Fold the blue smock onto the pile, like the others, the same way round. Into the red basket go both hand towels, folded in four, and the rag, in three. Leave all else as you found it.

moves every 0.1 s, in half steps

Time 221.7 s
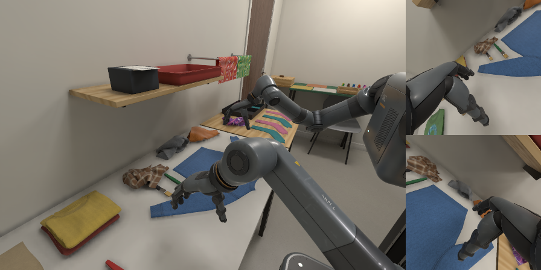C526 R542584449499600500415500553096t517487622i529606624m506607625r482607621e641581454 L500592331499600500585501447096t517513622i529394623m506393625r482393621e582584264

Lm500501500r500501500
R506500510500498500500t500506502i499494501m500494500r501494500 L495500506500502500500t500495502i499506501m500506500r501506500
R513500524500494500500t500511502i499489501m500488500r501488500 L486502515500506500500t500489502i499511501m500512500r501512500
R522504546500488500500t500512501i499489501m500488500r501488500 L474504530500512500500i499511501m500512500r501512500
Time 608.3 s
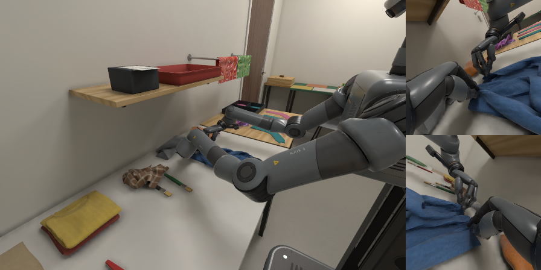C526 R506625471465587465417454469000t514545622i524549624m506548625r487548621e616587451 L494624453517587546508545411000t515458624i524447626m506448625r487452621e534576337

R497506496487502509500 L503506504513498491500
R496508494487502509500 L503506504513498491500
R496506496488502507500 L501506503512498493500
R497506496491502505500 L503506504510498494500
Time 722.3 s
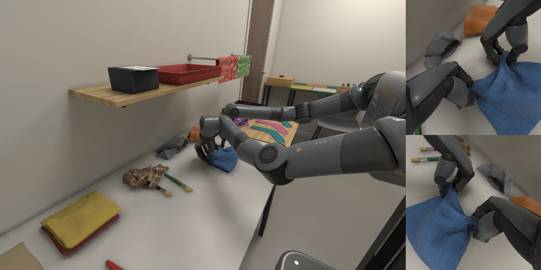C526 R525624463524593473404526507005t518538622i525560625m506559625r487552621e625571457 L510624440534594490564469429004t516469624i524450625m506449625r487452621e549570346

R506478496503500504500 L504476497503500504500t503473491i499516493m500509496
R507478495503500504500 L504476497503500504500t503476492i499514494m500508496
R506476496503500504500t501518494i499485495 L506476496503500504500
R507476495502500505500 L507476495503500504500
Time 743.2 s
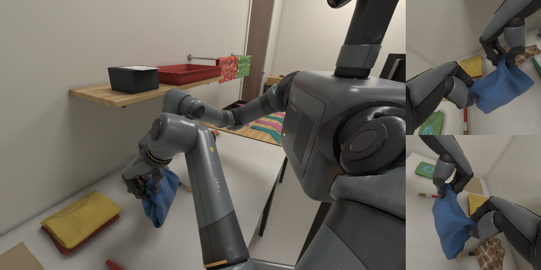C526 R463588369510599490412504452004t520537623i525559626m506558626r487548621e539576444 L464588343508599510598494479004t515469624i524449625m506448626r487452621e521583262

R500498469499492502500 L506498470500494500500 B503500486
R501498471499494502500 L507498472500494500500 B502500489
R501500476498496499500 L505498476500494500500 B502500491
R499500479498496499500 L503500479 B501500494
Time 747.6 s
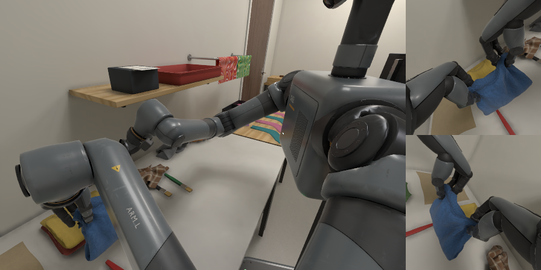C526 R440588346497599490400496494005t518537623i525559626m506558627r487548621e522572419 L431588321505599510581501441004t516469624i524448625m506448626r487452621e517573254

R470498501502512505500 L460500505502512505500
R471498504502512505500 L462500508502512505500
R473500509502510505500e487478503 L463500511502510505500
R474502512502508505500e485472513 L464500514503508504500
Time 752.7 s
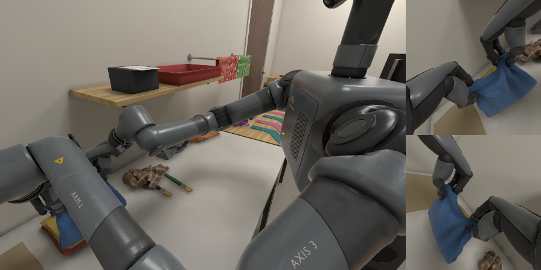C526 R424589352487599495401487510005t518537623i525559626m506558627r487548621e517565416 L410589329498599513570511429004t516469624i524448625m506448626r487452621e504569266

R496504504503502504500 L494504504503500504500
R490508506504500506500 L490508506504500506500
R488510507505500507500 L488510507505498507500
R488512507505500507500 L489512508505498507500
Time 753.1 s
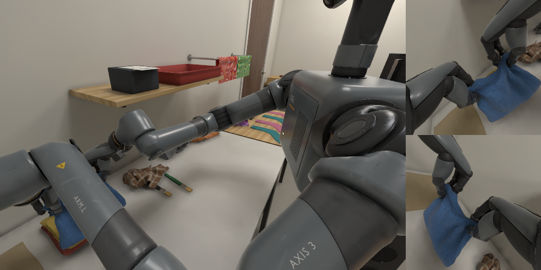C526 R422591354483598499402483510005t518537623i525559626m506558627r487548621e518565416 L408591331494598516570516430004t516468624i524448625m506448626r487452621e504571267

R490512506505500509500 L490514506505500507500
R490516506503500508500 L490516506504500506500
R492518507 L490516506502500505500
R493518505501500503500 L493518505502500505500
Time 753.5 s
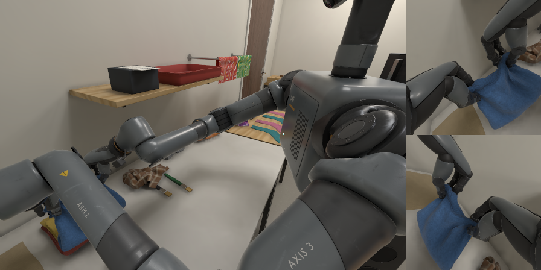C526 R420594355479598501403479509005t518537623i525559626m506558627r487548621e518566417 L405594332489598519569521431004t516468624i524448625m506448626r487452621e505572268

R493518505503500504500 L493520505
R491518505 L493518505
R490516506 L490514506502500501500
R489514508 L489514508
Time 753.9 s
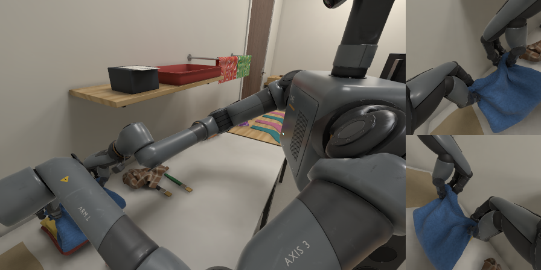C526 R418598356477597502403477509005t518537623i525559626m506558627r487548621e519567416 L404598333488597520569522431004t516468624i524448625m506448626r487452621e505574270

R488514510 L488514510
R487512509 L487512509
R487512509 L488512507
R490510506 L490510506
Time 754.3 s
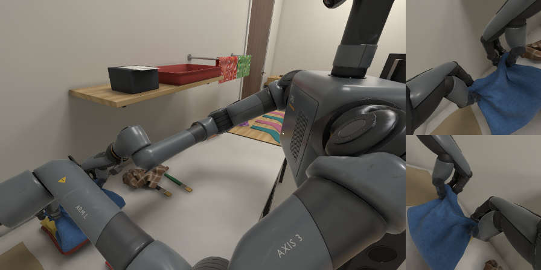C526 R415601358477597502403477509005t518538623i525559626m506558627r487548621e519567415 L401601335488597520569522431004t516468624i524448625m506448626r487452621e503573273

R493506505 L493506505
R496502503 L496502503
hold
hold
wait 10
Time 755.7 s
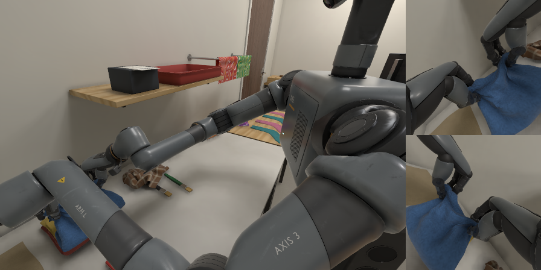C526 R414602359477597502403477509005t518538623i525559626m506558627r487548621e518567415 L400602336488597520569522431004t516468624i524448625m506448626r487452621e503573274

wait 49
R501494498 L500494500
R501490498501500503500 L501490498501500503500
R503484499 L503482499
R504480500503500504500e494490508 L504480497501500503500
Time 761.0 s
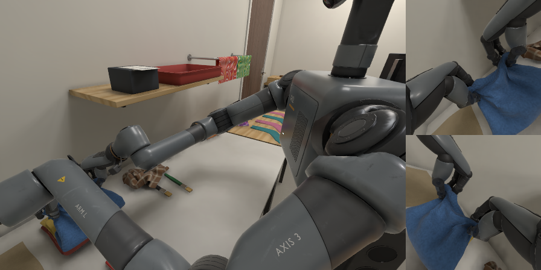C526 R414600358476597502403476509005t518538623i525559626m506558627r487548621e518567415 L400600335487597520569523431004t516468624i524448625m506448626r487452621e503573274

R503476499503500504500 L503476499503500504500
R502478501503502504500 L503480499503500504500
R497486501502502505500 L496486503504500506500
R491498505504500506500 L490498506504500506500
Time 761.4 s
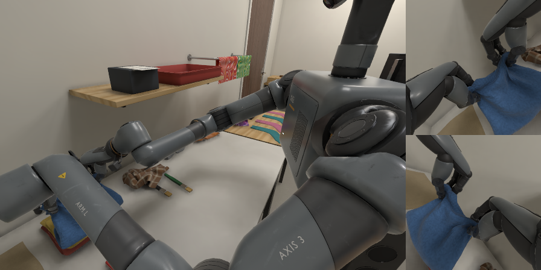C526 R414596358473596504404473510005t518538623i525559626m506558627r487548621e518565416 L400596335484596522568527432004t516468624i524448625m506448626r487452621e503573272

R488508507 L487508509
R484510510 L486510511
R484512510 L486512511
R487514509498500499500 L487514509498500499500
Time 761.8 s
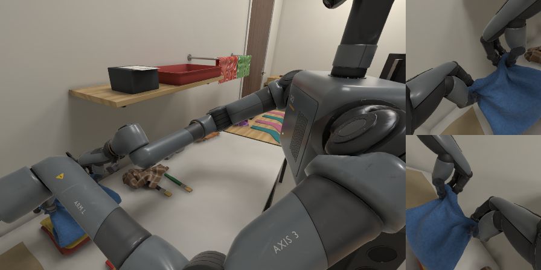C526 R411598360472596505405472509005t518538623i525559626m506558627r487548621e517565415 L397598337483596523567528432004t516468624i524448625m506448626r487452621e502573275

R488516507 L488514507499500497500
R487516509499500497500 L487514509499500497500
R487516509499500497500 L487516509
R487516509 L488516507498500499500
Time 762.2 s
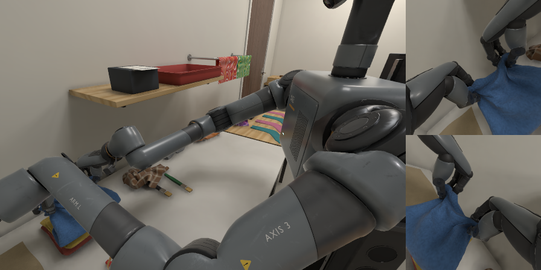C526 R408601362474596504404474509005t518538623i525559626m506558627r487548621e517565414 L394601339485596522568527431004t516468624i524448625m506448626r487452621e499571279

R489516508498500499500 L488516507
R489516508 L489514508499500497500
R489516508499500497500 L489516508
R489516508499500497500 L489518508498500499500
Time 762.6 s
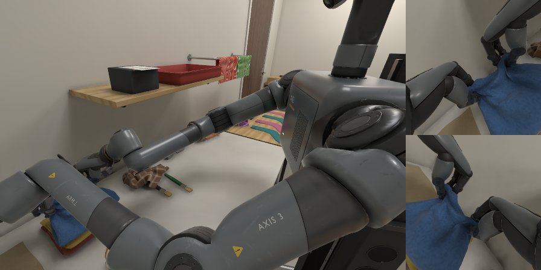C526 R406605364475597503404475509005t518538623i525559626m506558627r487548621e517565412 L391605341486597521568525431004t516468624i524448625m506448626r487452621e497569283

R488516507498500499500 L489518508496500498500
R488516505498500499500 L490516506
R491514505 L491512505
R496510504498500499500 L494510504
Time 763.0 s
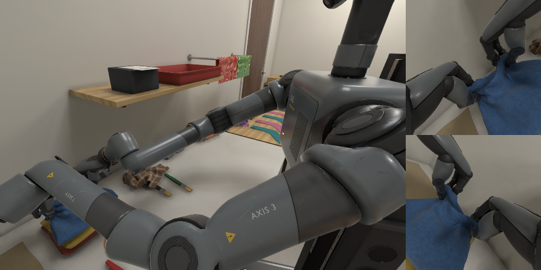C526 R403608365476597502403476510005t518538623i525559626m506558627r487548621e516564409 L389609342487597520569523431004t516468624i524448625m506448626r487452621e495568287

R499506502 L497504501
R500502500
hold
L500500500501500498500
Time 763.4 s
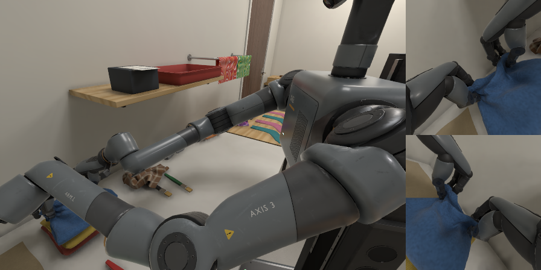C526 R403609365477597502403477510005t518538623i525559626m506558627r487548621e516564409 L389609342487597520569523431004t516468624i524448625m506448626r487452621e495567288

hold
hold
hold
hold
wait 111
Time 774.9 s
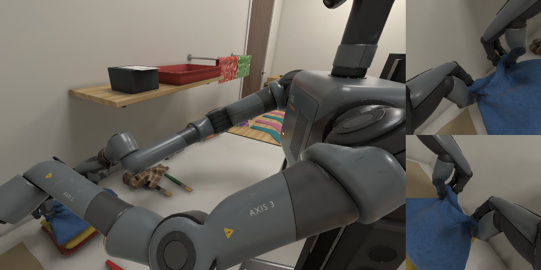C526 R403609365477597502403477510005t518538623i525559626m506558627r487548621e516564409 L389609342488597520569523431004t516468624i524448625m506448626r487452621e495567288

R499502502501500498500 L497502501498500499500
R496506503 L496506503
R494510504499498497500 L494512504499502497500
R494514504497498496500 L494514504497502496500
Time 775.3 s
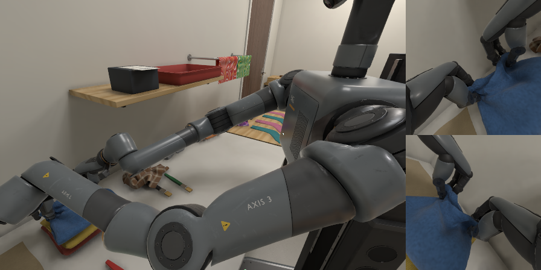C526 R402611366478598501403478509005t518538623i525559626m506558627r487548621e516564408 L388611343490598519569521430004t516468624i524448625m506448626r487452621e494565291

R493516505497500496500 L493514505497500496500
R495516506497500496500 L494516504497500496500
R496516504497500496500 L496518504497500496500
R495516502497500496500 L496518503496500496500
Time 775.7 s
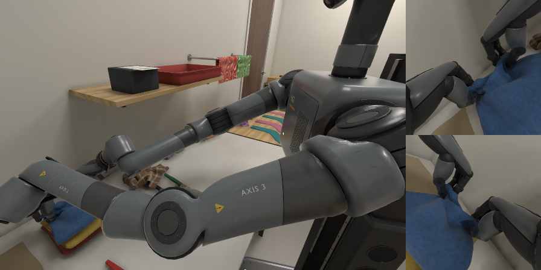C526 R401614367481598499402481510005t518538623i525559626m506558627r487548621e515563405 L387614344492598517569517430004t516468624i524448625m506448626r487452621e492562296

R495518502496500494500 L495520502496500494500
R496520503496500494500 L497522505496502494500t503473490i498519492m500511495
R496520503498500495500t502521491i498482493 L504526511496502494500t504469488i498521491m500512494e487458540
R496520503t502525489i498479492m500488494 L503524504t505465485i498523489m500514493e488462530
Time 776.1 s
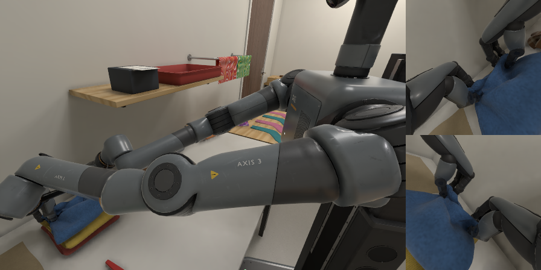C526 R401616366484599497402485510004t518538623i525559626m506558627r487548621e515562401 L387615344496599514569513429003t515468624i524449625m506447626r487452621e488553305

R496520504499500497500t503529487i498477490m500487493 L497522496499498497500t506461482i498524488m500515492e492482512
Rt504532484i498475489m500485492 Lt507458479i498526486m500516491e497500501
Rt505536481i498473487m500484492 Lt507457477i498528485m500517490
Rt505539478i498471486m500483491
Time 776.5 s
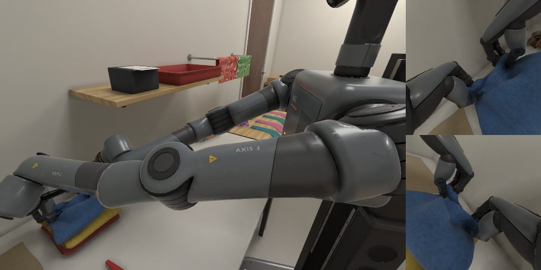C526 R401616366485599496402485509004t518538623i525559626m506558627r487549621e515561401 L387615344496599514570513430003t516467624i524448625m506447626r487452621e488549306

hold
hold
R496518503 L498522499
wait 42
R496512504 L495514497502500501500e500518478
R496506504502502501500 L495508497e504526455
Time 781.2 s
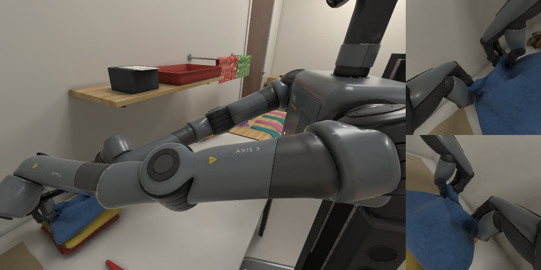C526 R401616367485599496402485510003t518538623i525559626m506558627r487549621e515561401 L387615344496599514570513430003t516467624i524448625m506447626r487452621e488550305

R496500504503502504500 L495502497503500504500
R497496505504500504500 L496498498
R498498504 L498498499503500504500
hold
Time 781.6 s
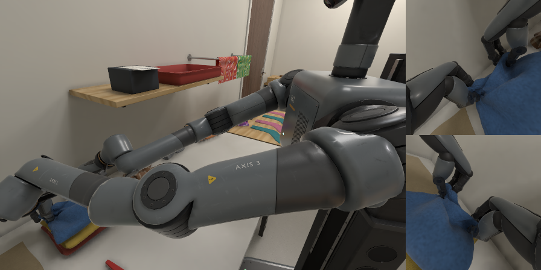C526 R400615367483598498402483510003t518538623i525559626m506558627r487549621e515562403 L386615344494599516570516430003t516467624i524448625m506448626r487452621e488554297

Rt505537481i498472487
Rt503530486i498476490m500486493
Rt502524490i498480492m500488494 Lt506460480i498526486m500516491
Rt501519493i499482494m500489495 Lt505467486i498522490m500514493
Lt504470488i498521491m500513494
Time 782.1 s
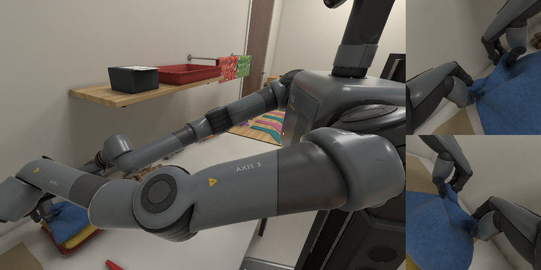C526 R400615367483598498402483510004t518537623i524559627m506558627r487549621e515562403 L386614344494598516570516430003t516468624i524448625m506448626r487452621e489554296

R499502502t501516494i499486495m500492496r500502500 Lt503474490i499517493m500509495r500497501
Rt500500499i500502498m500505498r499515502 Lt502492497i500497500m500493499r499487502
R499500502501500503500t499480501i502521500m500520499r498525501 L499502502502500501500t501514500i502475502m500479500r497471501
R496500503t499474500i502523499m500524498r498526500 L496502503501500503500t501522500i503470499m500471499r497469499
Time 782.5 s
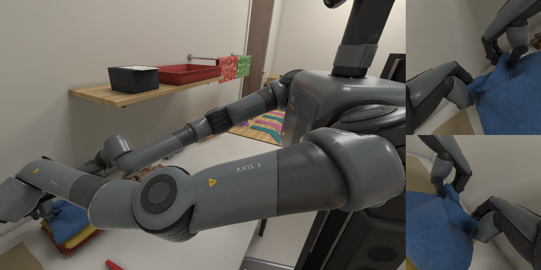C526 R400614367482598499402482510024t517529624i526569626m506570626r486567623e515562403 L386615344493598517569517430020t517472624i525436627m506435626r486433623e489554296

R497500501503500504500t499472499i502521498m500520498 L496500503503500504500t500525500i503471497m500476498
R498500499503500504500t500479498i501509498m500509499r499511499 L498500504503500504500t500520499i501486498m500487498
R500502500503500504500t500484498m500502500r499507499 L500502500503500504500t500514498i500496499m500496499
R499502502t500489499 L500502500503500504500t500510498r500499500
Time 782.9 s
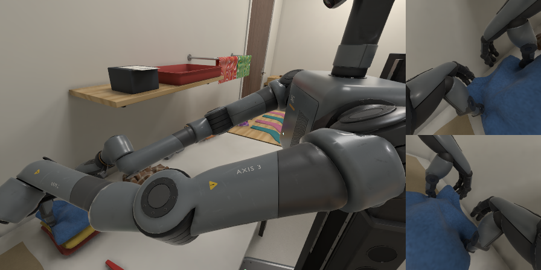C526 R399614368479598501403479510060t517507622i527583624m506584625r484582621e515562403 L385614344490598518569520430060t517493623i527416624m506417624r484417621e489555296

R497502501503500504500 L497502501503500504500
Rt500495500 Lt500504500
R498502499502500505500t500498500 L499500502503498504500t500502501
R497502501t500499501 L499500502502498505500t500500501
